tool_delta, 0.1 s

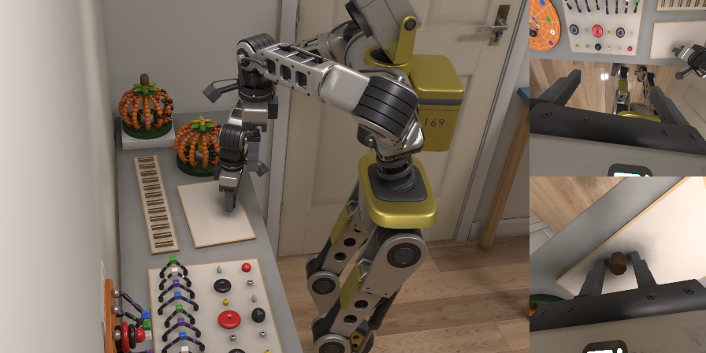R -34 1135 1405, 0 100 0, -14 0 -99, 42. L 13 752 1106, 0 100 0, -2 0 100, 110. Base. Camera 1160, 3 60 80, 100 -5 0

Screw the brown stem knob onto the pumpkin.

R500500500500500500460 B500500500
